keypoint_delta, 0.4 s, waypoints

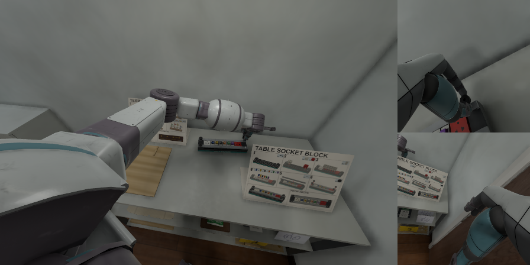R 465 142 -285, 0 100 0, 56 0 83, 119, tips 21 -14 152, 30 130 154, 6 130 154. L 310 643 621, 0 100 2, -6 2 -100, 8, tips 21 -39 153, 24 -78 155, 9 -56 78. Base. Head 34 44. Camera 730, 0 70 72, 100 0 0

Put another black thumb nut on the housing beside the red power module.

R500500500t500500500i500500500m500500500 L501507495498500507497500491t501490497i501510498m500500500 B500500500
